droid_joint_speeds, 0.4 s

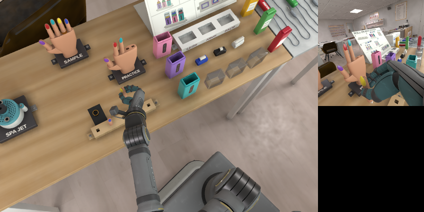R joints -94 72 -94 126 57 21 85, 525 23 148, 81 7 -59, 8 -100 -1, 12, tips 13 25 104, 18 49 106, 3 49 105. Torso joints 496. Base. Camera 177 239 1061, 24 -27 -93, -69 -73 3

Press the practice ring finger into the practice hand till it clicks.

[0.28, -1.60, 0.24, 0.06, -0.54, -0.93, -0.96, 1.00, 0.000, 0.000, 0.000, 0.000, 0.000, 0.000, 0.000, 0.000, 0.000, 0.000, 0.000, 0.000, 0.000]
